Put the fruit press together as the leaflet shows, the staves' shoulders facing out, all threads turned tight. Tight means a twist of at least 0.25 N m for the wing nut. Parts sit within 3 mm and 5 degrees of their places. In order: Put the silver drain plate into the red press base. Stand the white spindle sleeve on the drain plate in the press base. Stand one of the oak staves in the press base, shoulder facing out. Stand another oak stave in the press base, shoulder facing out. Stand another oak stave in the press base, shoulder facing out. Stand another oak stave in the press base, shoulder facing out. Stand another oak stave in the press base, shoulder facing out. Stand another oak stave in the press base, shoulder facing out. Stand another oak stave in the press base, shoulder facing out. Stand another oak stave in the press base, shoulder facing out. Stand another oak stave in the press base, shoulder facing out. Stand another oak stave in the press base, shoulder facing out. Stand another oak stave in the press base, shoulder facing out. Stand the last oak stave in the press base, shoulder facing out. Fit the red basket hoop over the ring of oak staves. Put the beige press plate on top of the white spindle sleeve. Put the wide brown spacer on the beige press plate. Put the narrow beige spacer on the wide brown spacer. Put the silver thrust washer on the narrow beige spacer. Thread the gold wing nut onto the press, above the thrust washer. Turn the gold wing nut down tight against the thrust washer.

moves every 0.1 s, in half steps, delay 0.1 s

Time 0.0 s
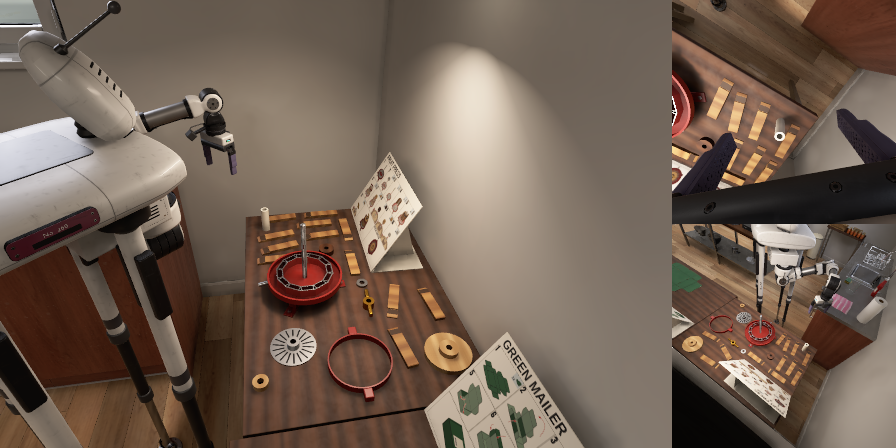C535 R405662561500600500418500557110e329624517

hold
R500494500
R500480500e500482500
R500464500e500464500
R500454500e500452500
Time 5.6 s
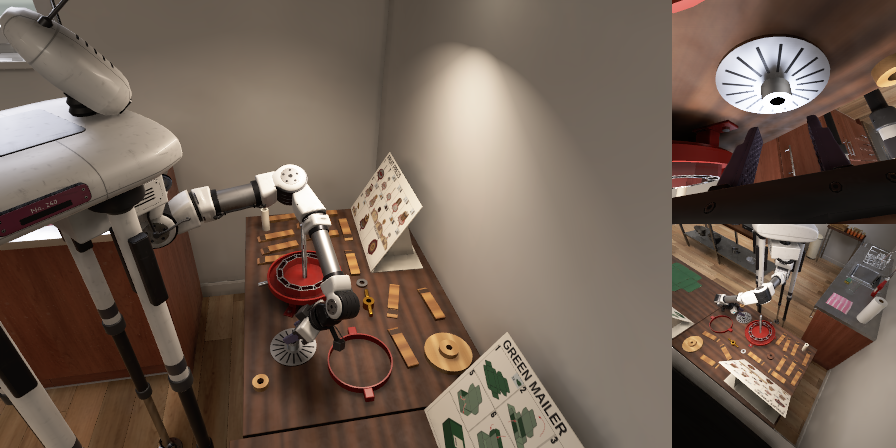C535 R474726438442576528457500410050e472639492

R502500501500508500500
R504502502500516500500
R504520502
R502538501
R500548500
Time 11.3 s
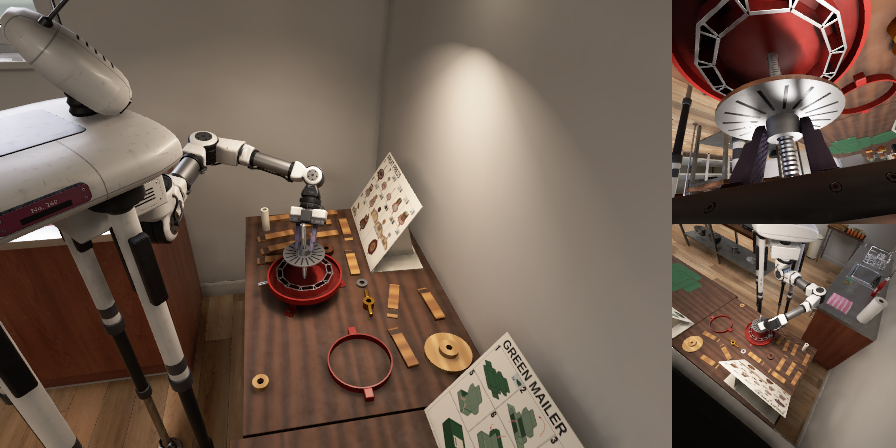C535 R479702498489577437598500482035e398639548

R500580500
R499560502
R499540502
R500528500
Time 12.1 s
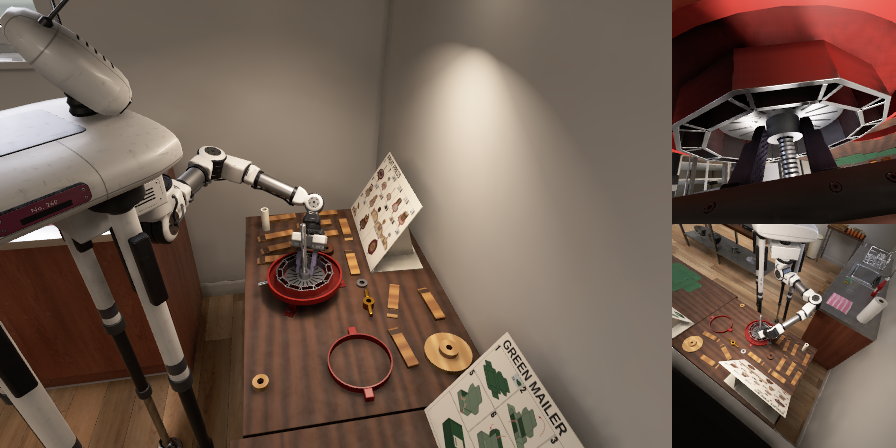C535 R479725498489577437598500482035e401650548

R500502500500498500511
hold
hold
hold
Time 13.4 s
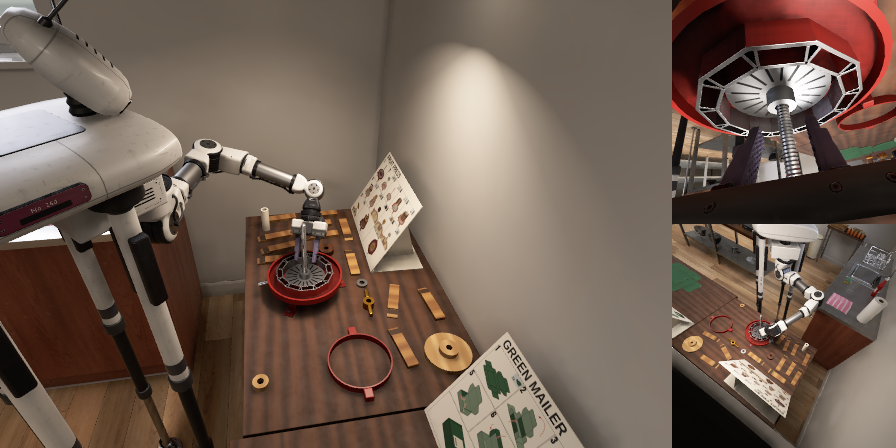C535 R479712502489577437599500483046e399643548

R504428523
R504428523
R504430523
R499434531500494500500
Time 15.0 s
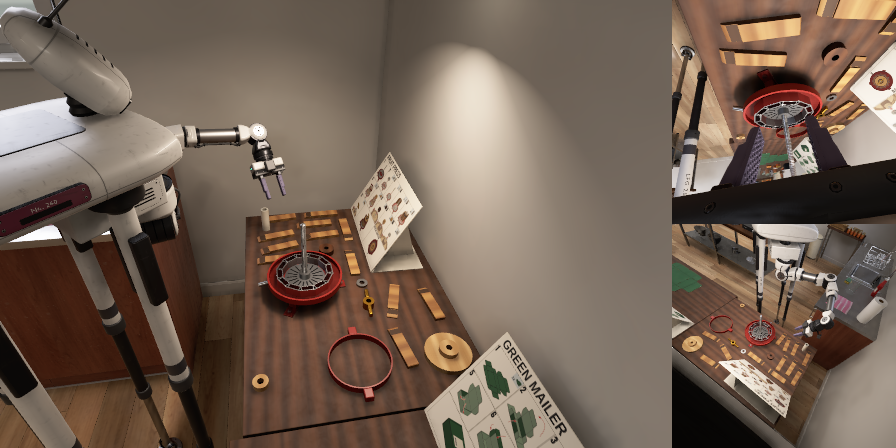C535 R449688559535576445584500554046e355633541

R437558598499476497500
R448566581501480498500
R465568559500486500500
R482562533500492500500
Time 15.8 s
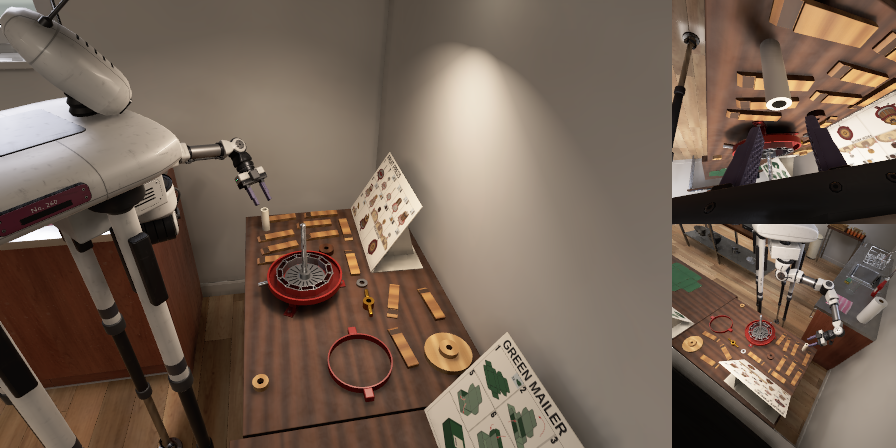C535 R433709583547574453571500570046e352647541

hold
hold
R501520498
R501542498
R501552498
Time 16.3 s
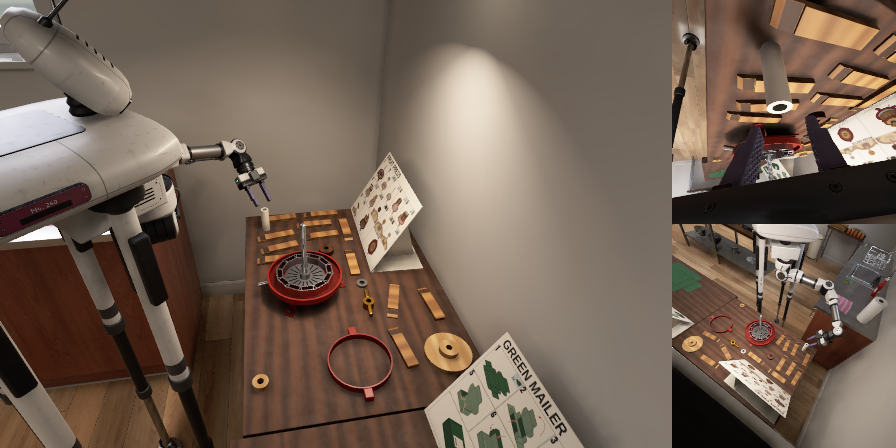C535 R433711583547575453571500570046e352648541

R500544500500498500500
R500530500
R500518500502500501460
R500508500502500501460
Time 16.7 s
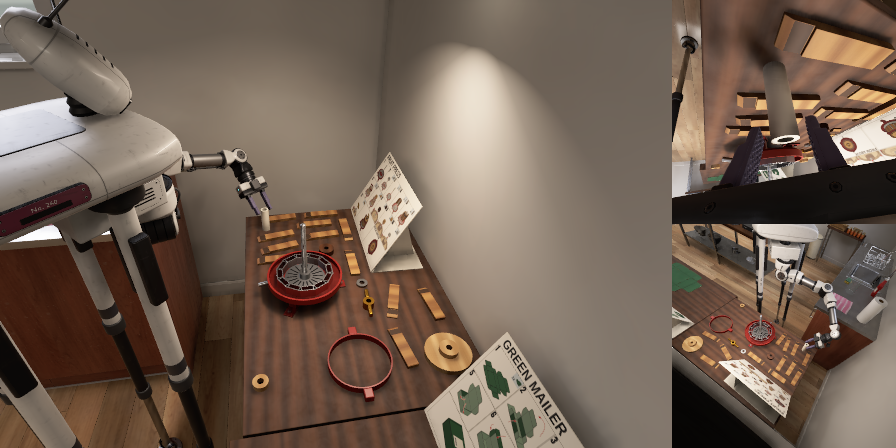C535 R433720583548574453570500571046e353653541

R500504500500500500460
R500502500
hold
R500500500500500500465
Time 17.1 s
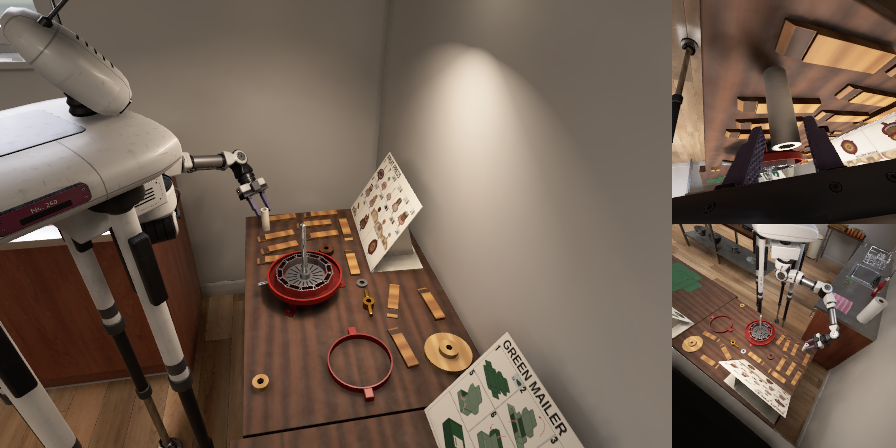C535 R433721583547575453570500571035e353653541

hold
hold
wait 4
R500476500
R501450498
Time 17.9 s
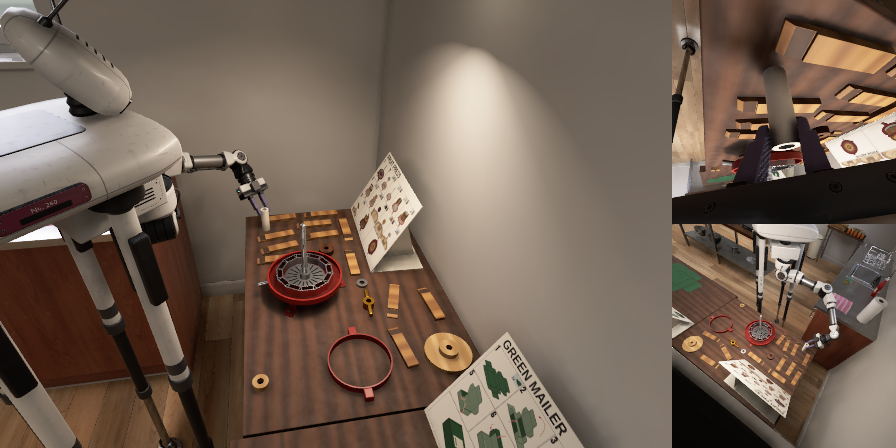C535 R433721583547575453570500571029e353653541

R506428494
R512418486498502499500
R525406468499506497500
R540398449497510496500
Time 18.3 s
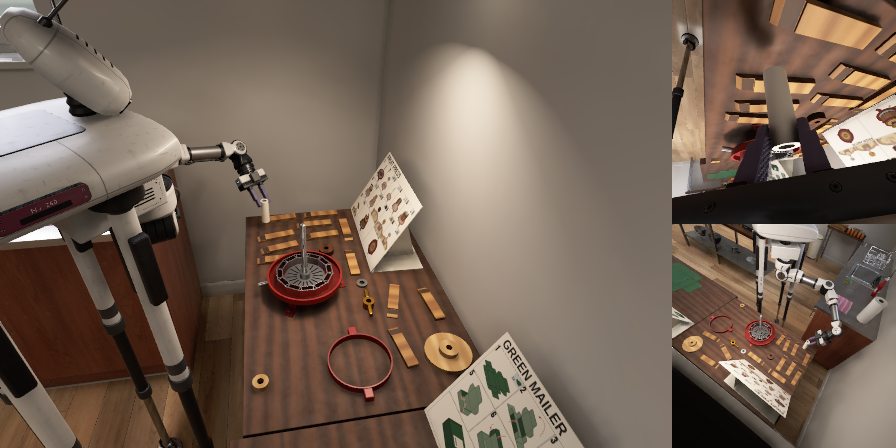C535 R435709582547575453571500571029e352646541

R552396431497512496500
R557398422495516497500
R559402418496518495500
R559406414494520494500
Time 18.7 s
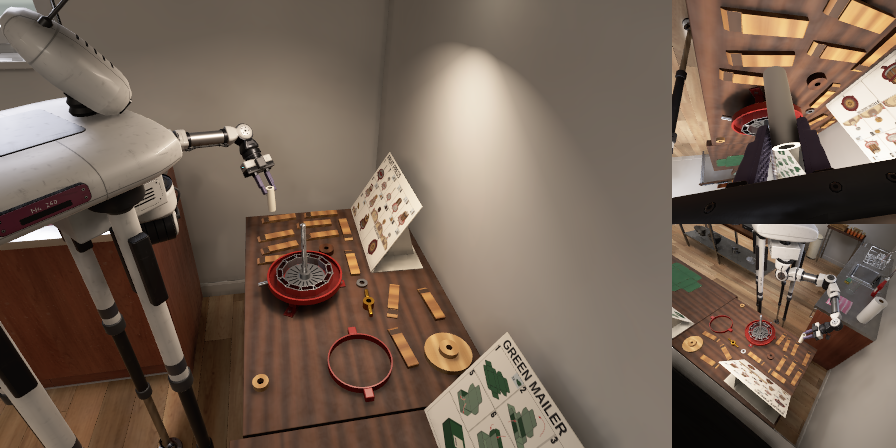C535 R444688569545573448576499565029e351635540

R559412409496522495500
R559414405495526497500
R559418402495530497500
R558422399496532498500
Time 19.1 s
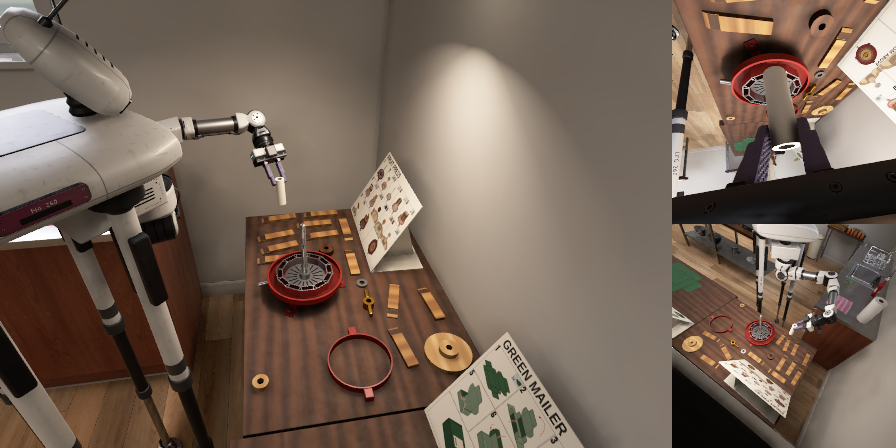C535 R457669551538570440585498552029e357627540

R555428396496534498500
R553434392499536497500
R549442387501542498500
R546448384504546500500
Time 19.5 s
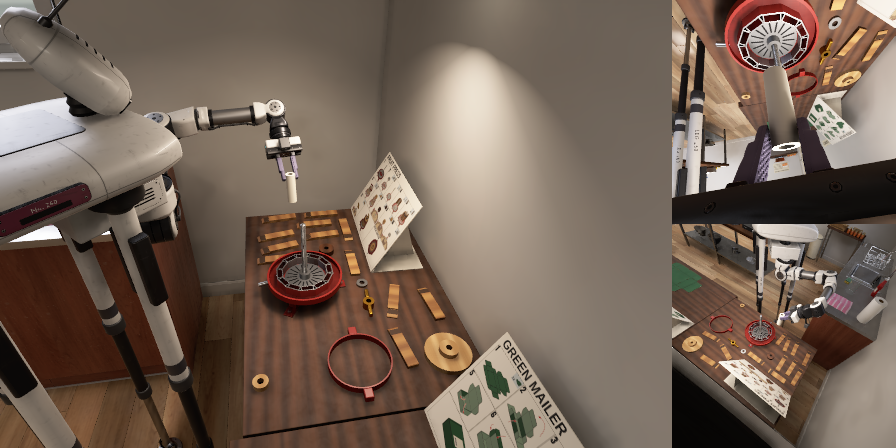C535 R468654529523569431595498530029e369620542

R541462385505548503500
R532478392508546502500e596500505
R521504416508540502500e581518506
R513524443509530500500e560516503
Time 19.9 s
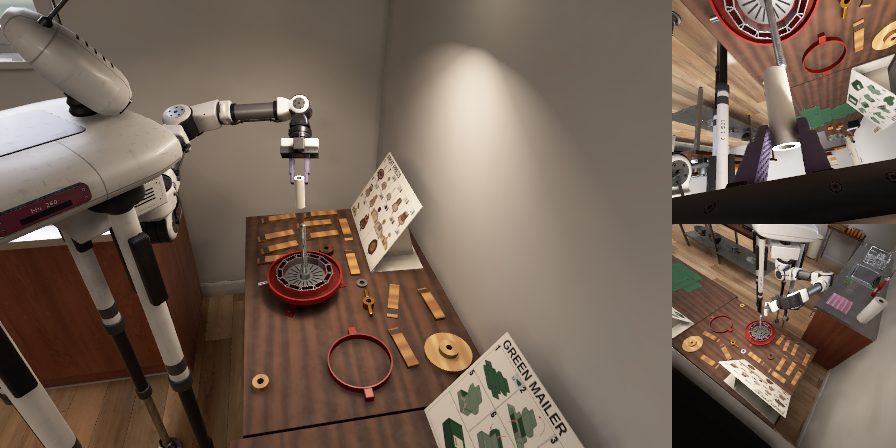C535 R477646506499572431600499497029e388616543

R507532472504516500500
R501532489
R500522500500500500500
hold
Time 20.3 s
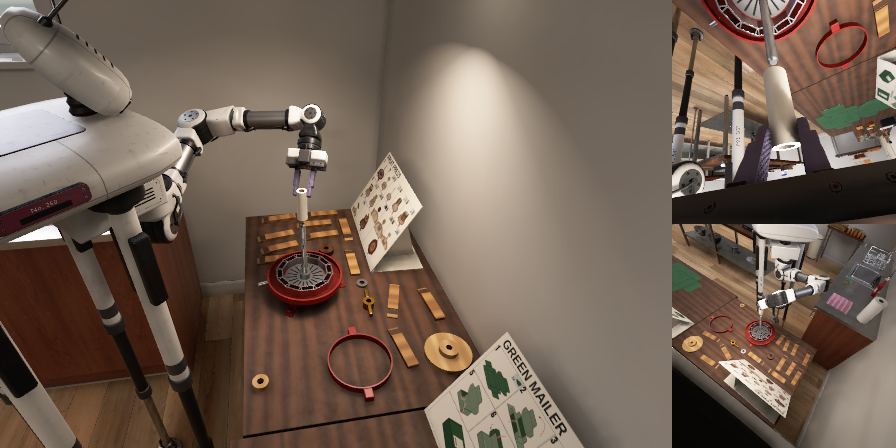C535 R479652498489575434598500482029e396619544

hold
hold
R499506502
R500512500501500498500
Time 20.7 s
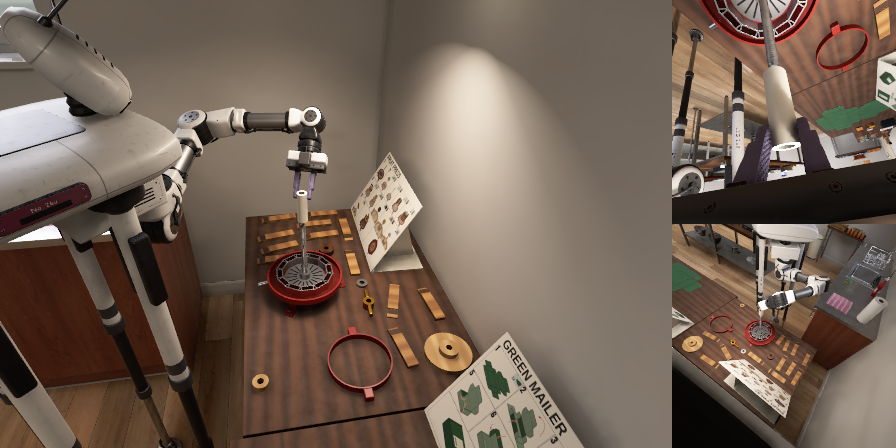C535 R479653498489575435598500483029e396620544

R500520500
R500526500
R500544500
R500564500
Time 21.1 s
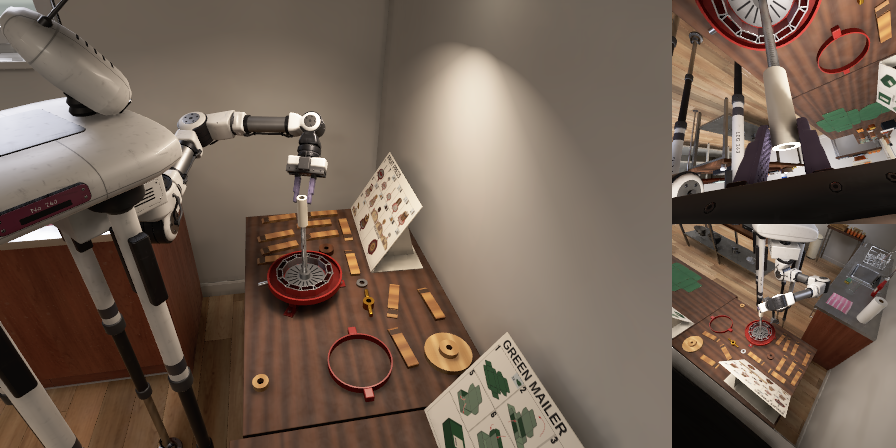C535 R479657498489575435598499483029e396621544

R500580500
R500590500
R500594500
R500596500
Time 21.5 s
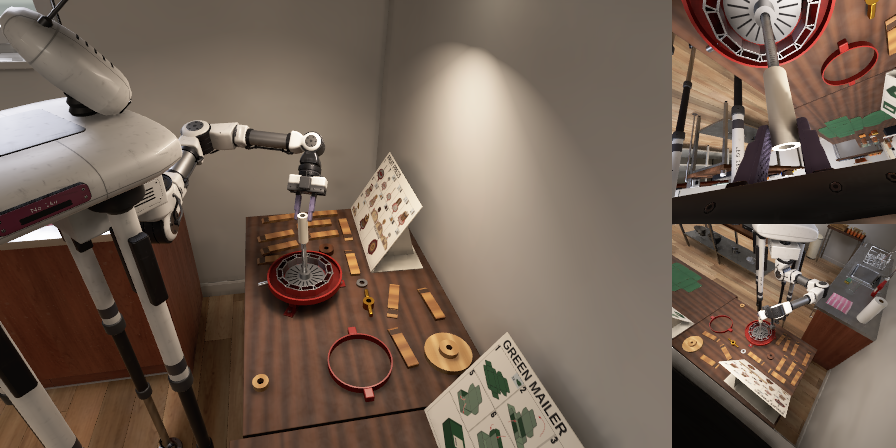C535 R479674498489575435598499483029e396628546

R500596500
R500594500
R500576500
R500556500
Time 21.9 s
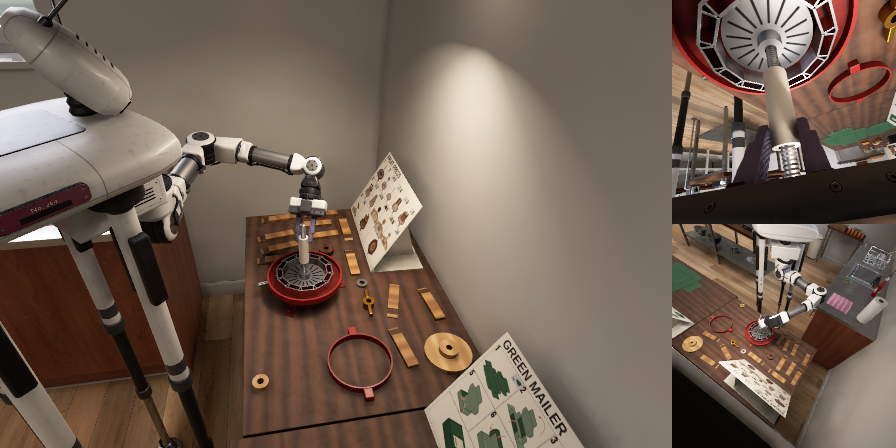C535 R479694498489575435598499482029e396638548

R501538503
R500528500
R500520500
R500514500
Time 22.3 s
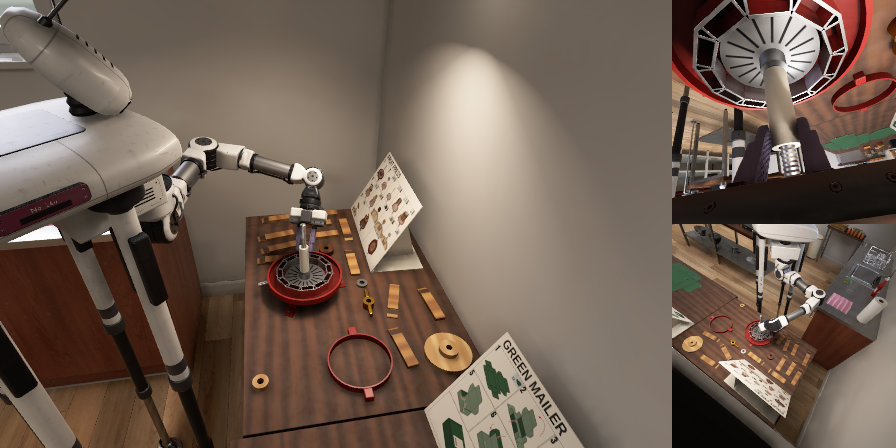C535 R479702498489575435598499482029e397642548

hold
R500502500
hold
hold
R500500500500500500515
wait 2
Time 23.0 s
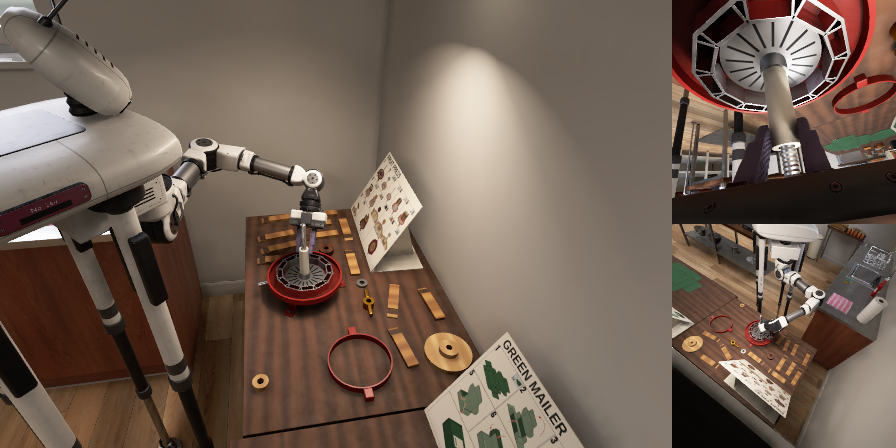C535 R479703498489575435598499482029e397643548

hold
hold
hold
R501490510
R504474525
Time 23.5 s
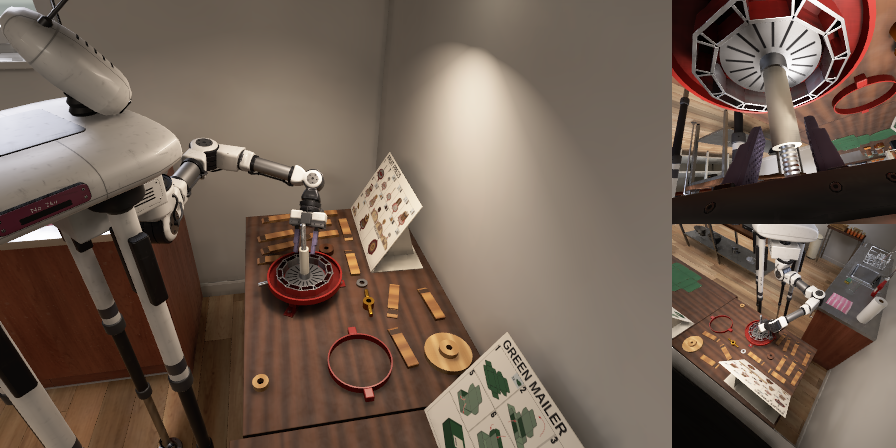C535 R479703498489575435598499482044e397643548

R506456538
R507446545
R509444550501500498500
R510444556502500496500
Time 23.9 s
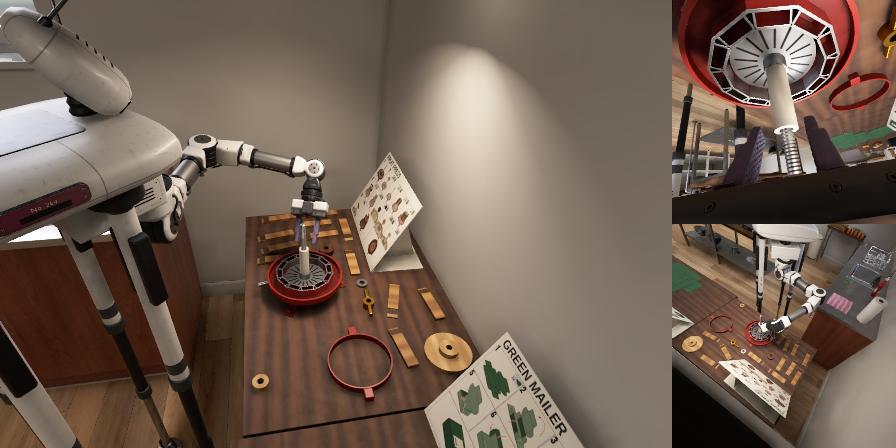C535 R480695505489575435598499483044e397640548

R514454570511504481500
R520470591525510454500
R522494613540518435500
R522518626553524429500
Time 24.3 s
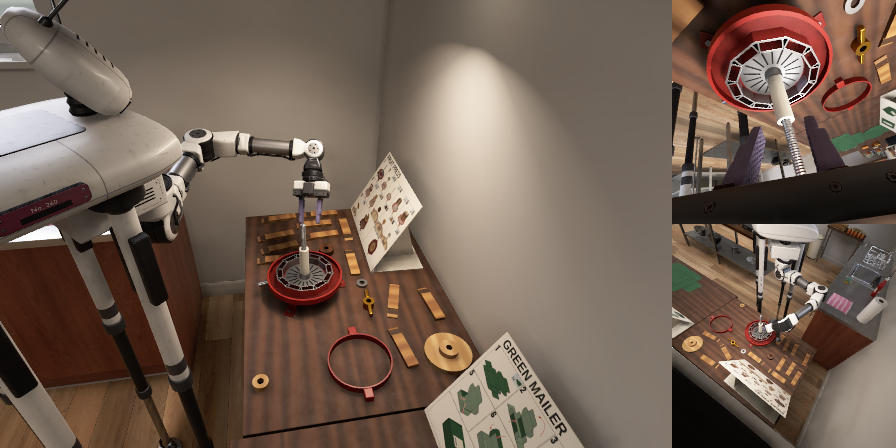C535 R483686520499581442597486479044e393635548

R522540626558530432500
R519558623563534436500
R515572613569538442500
R509580603573540447500
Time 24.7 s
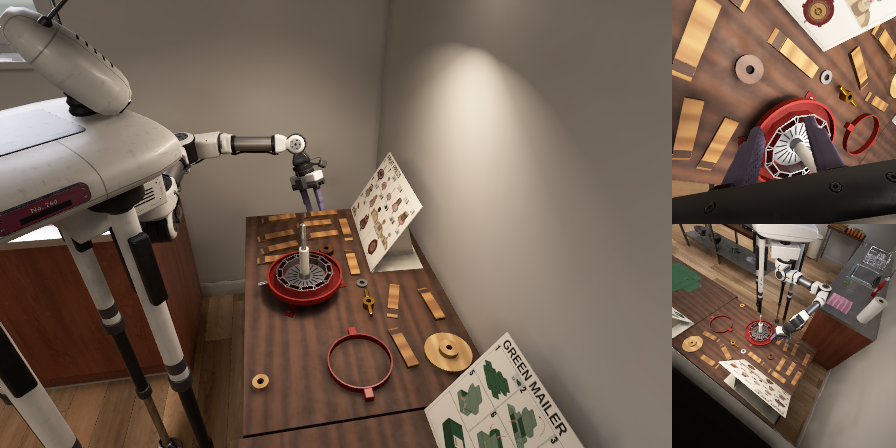C535 R487692545532591473575458449044e379640548

R506584592575542455500
R504590584576544462500
R504588566572540469500
R503580545561532477500
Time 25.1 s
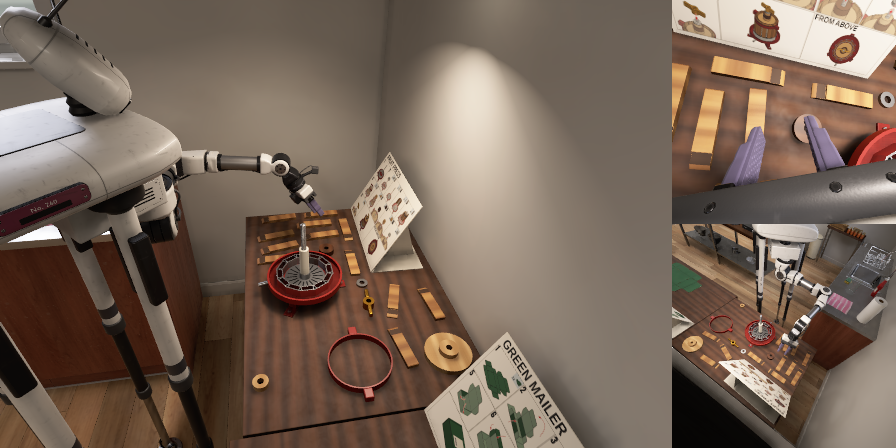C535 R488709565558582505541476412044e366653546

R502566522540522486500
R501554507519510495500
R502538501505502498500
R501520498
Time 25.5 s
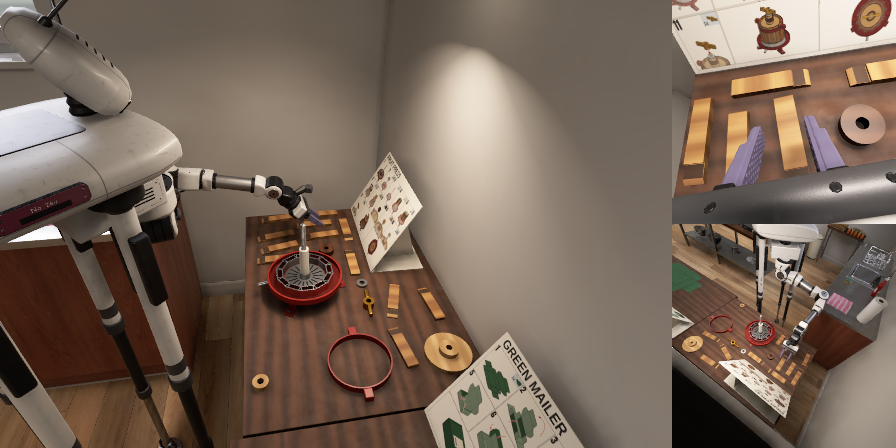C535 R488723572568571518524501403044e362664543

hold
hold
hold
R500520500
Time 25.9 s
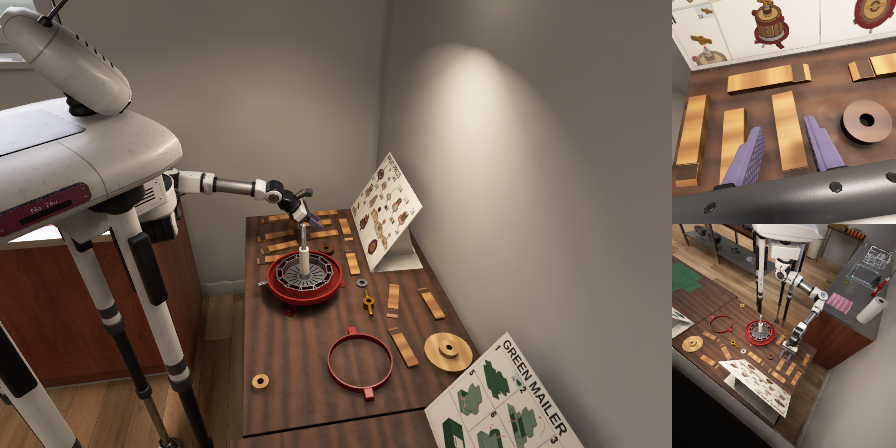C535 R488725572568571518524501403044e362665543

R500540500
R500550500
R500544500
R500530500
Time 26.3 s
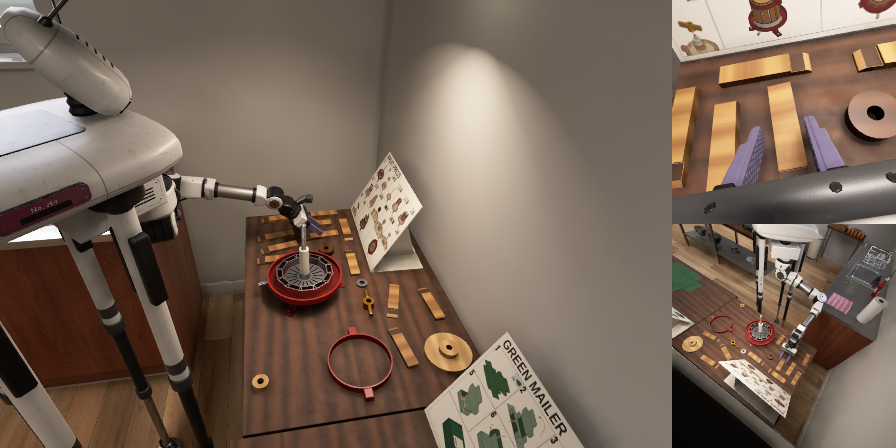C535 R488733572568571518524501403044e363669542

R500518500500500500460
R500508500500500500460
R500504500500500500460
R500502500500500500460
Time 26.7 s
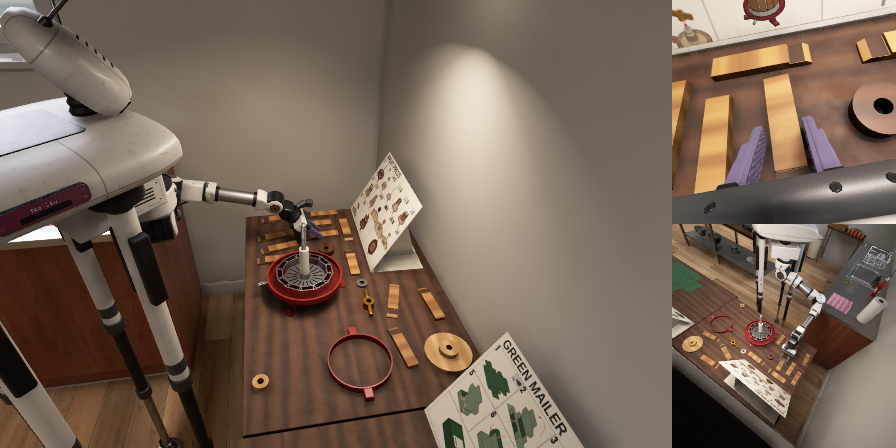C535 R489736572568571518524501403033e363672542

hold
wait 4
R500478500
R498454499499500502500
R498436499492496507500
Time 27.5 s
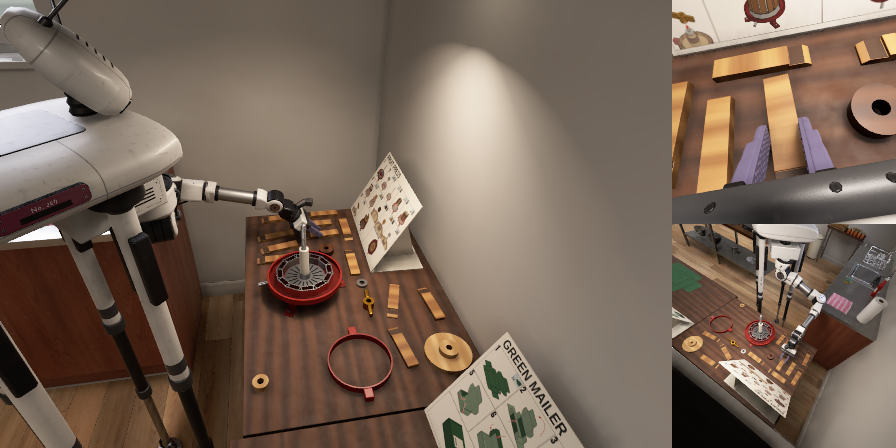C535 R489734572568571518524501403032e363671542

R498434495481490517500
R499434486463478534500
R498436474448466549500
R500434459442458559500
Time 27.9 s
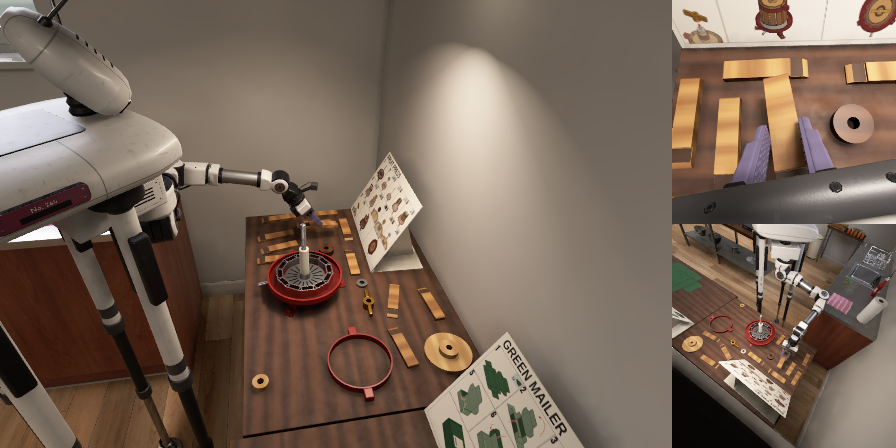C535 R488721570554584510536488407032e367659545

R503432445442456564500
R505434432442456564500
R509434422442456564500
R511436410444458565500
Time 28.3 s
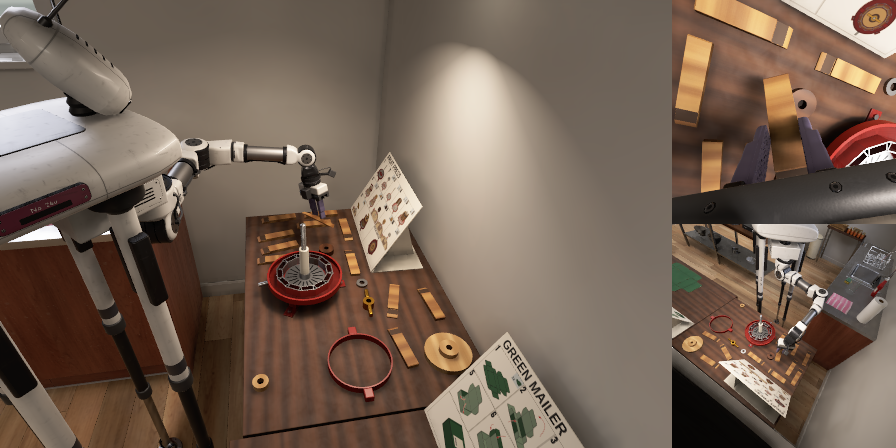C535 R488707558514597483570478432032e389644549

R512438399444460565500
R506448394445466563500
R500460397447474555500
R492478411464484537500
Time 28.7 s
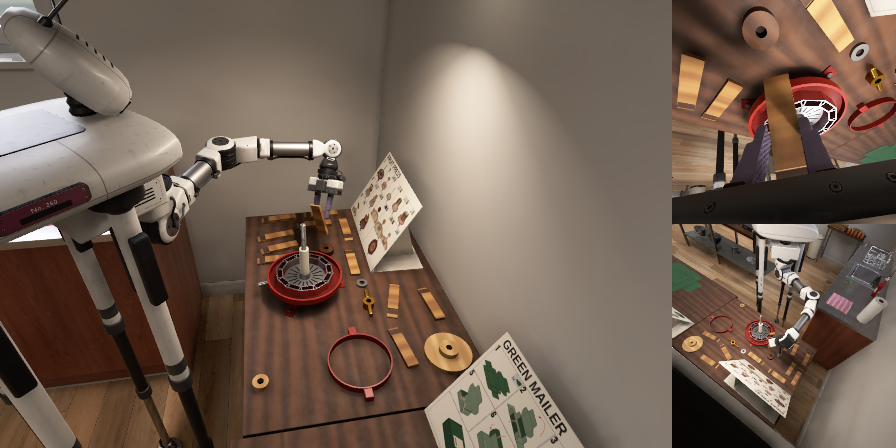C535 R490695538483582446592493460032e412641545

R486494426480492519500
R481508439492498507500
R481514448
R487522465
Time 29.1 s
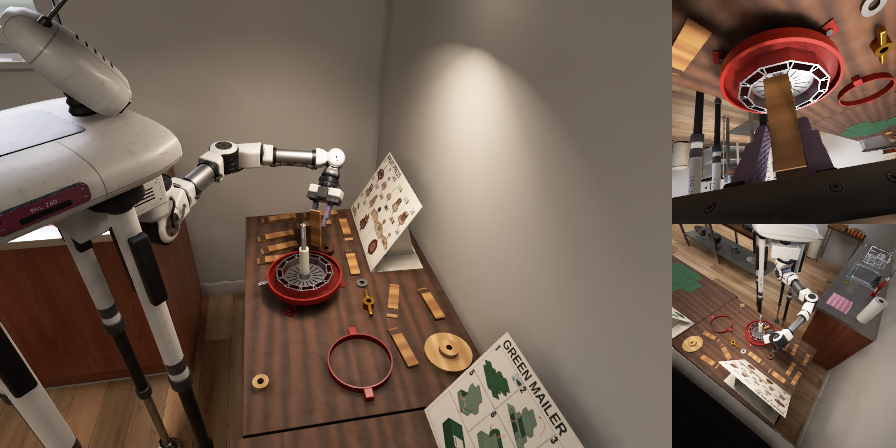C535 R487695523476571434594500466032e414644545

R494526483
R500518496
R500508500
hold
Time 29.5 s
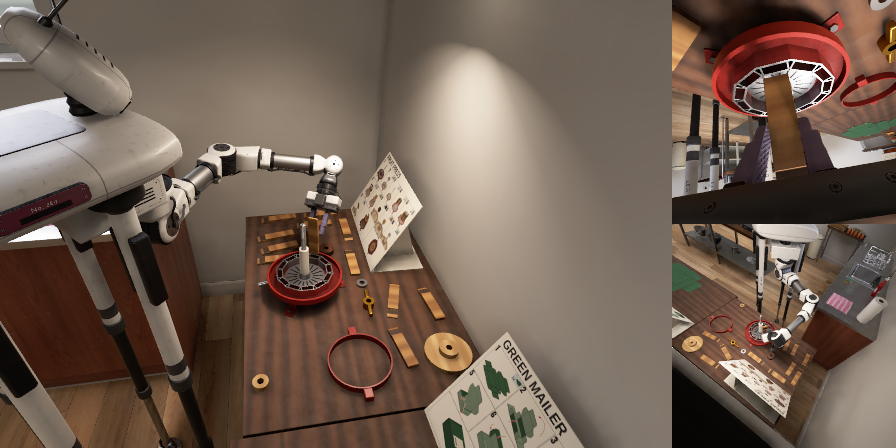C535 R486699519476571434594500466032e412646546

hold
R500506500
R501514498
R503524499499500502500
R502530501
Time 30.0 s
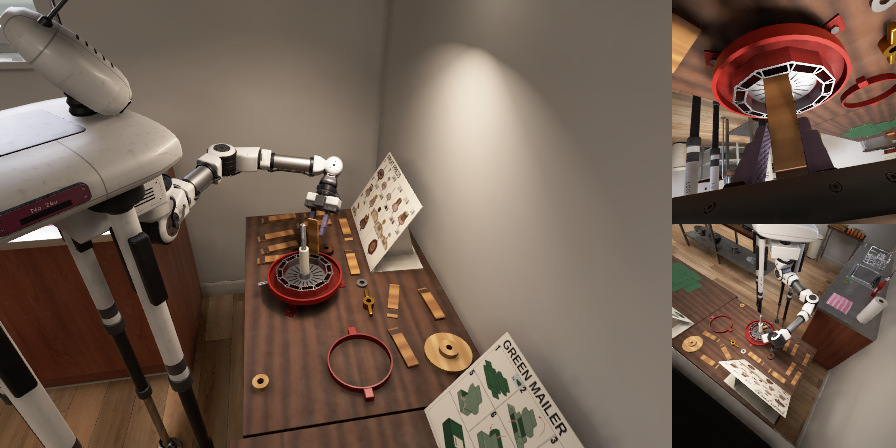C535 R486700519476571434594500466032e412647546

R500534500
R500532500
R500528500
R499522502
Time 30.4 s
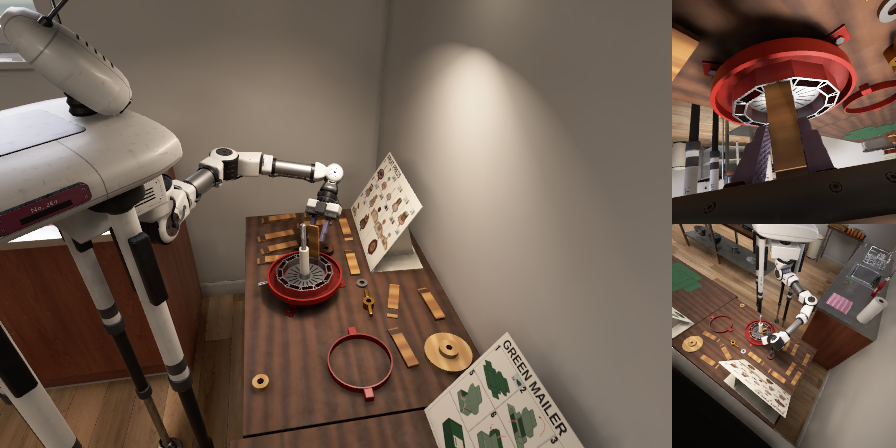C535 R486707519476571434594500466032e413650545

hold
R500504500
hold
hold
R500500500500500500510
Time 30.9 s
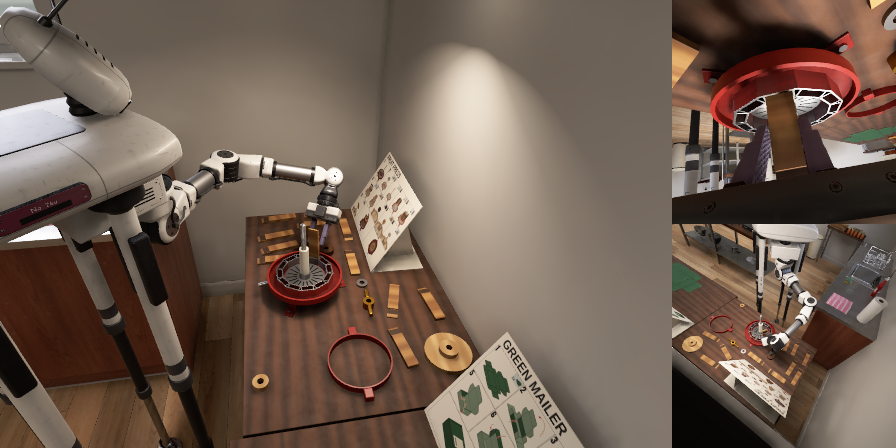C535 R486710519476571434594500466032e413652545

R500500500500500500504
R502496508
R508488523
R514480537
R515474538
R515472543506498501500
